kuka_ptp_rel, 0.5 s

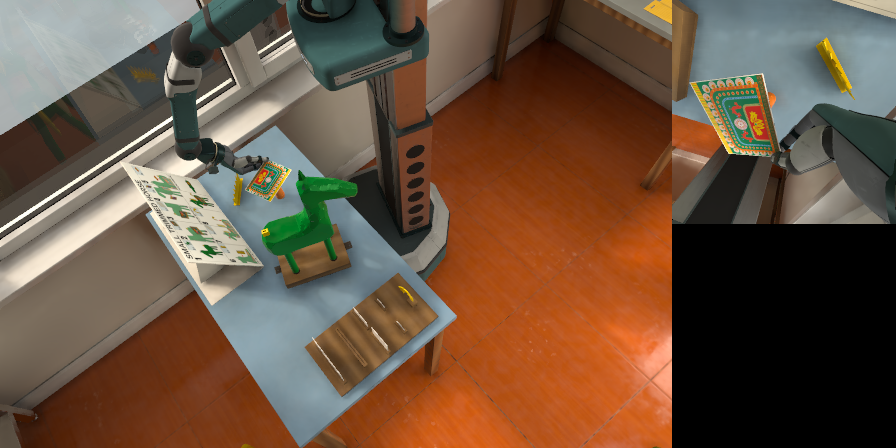R joints 3 102 59 63 8, 345 4 845, -98 14 -14, 12 -12 -98, 0, tips 15 40 124, 17 51 125, 6 45 63. Torso joints 939. Base. Camera 255 995 2108, -3 -48 -88, -94 32 -14

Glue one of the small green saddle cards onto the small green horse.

PTP_REL {A1 -6.86, A2 -17.68, A3 29.83, A4 -33.10, A5 -10.51}
